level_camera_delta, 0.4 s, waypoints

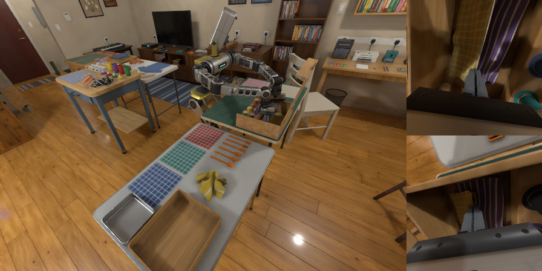R 382 674 920, 20 97 -14, -79 24 57, 2. L 482 675 1058, 10 96 -26, -79 23 56, 2. Base. Camera 728, -4 63 77, 100 7 0

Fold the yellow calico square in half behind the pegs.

R496504503502500503501 L495505503502500503501 B500500499
